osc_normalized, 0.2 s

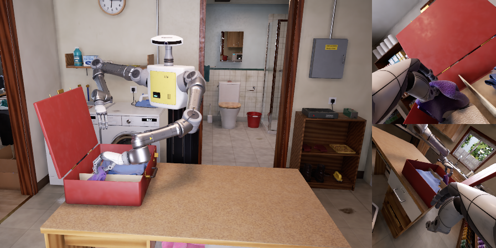R 395 -284 189, 7 11 -99, 57 81 14, 44, tips 14 21 134, 25 81 135, 6 81 135, -11 82 132. L 808 145 135, 31 -54 -79, -40 68 -62, 3, tips 17 -42 134, 27 -61 136, 7 -60 136, -11 -54 130. Base. Camera 1660 1205 729, -80 -53 -27, -55 83 1

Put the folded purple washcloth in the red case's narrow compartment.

[0.000, 0.000, 0.000, 0.000, 0.000, 0.000, 0.15, 0.000, 0.000, 0.000, 0.000, 0.000, 0.000, 0.000, 0.000, 0.000, 0.000, 0.000, 0.000, -0.021, 0.040, -0.024, 0.025, 0.010, -0.008, 1.00, 0.000, 0.000, 0.000, 0.000, 0.000, 0.000, 0.000, 0.000, 0.000, 0.000, 0.000, 0.000, 0.000, 0.000, 0.000]
